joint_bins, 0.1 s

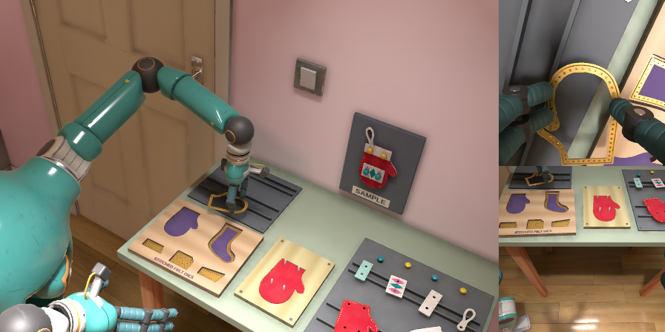R joints 85 70 0 128 110 -82 96, 406 -102 287, 26 76 -60, 96 -28 6, 126, tips 0 -75 146, 12 74 147, -12 74 147. L joints -23 112 50 105 -74 81 -63, 432 434 50, -2 1 -100, 2 -100 -1, 45, tips 0 31 145, 12 -31 146, -12 -31 146. Torso joints 346. Base. Camera 711 -595 1053, -18 75 -64, 96 27 4

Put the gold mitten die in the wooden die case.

128 128 128 128 128 128 128 255 128 128 128 128 128 128 128 128 128 131 123 129 139 124 130 110 60 128 128 128 128 128 128 128 128 128 128 128 128 128
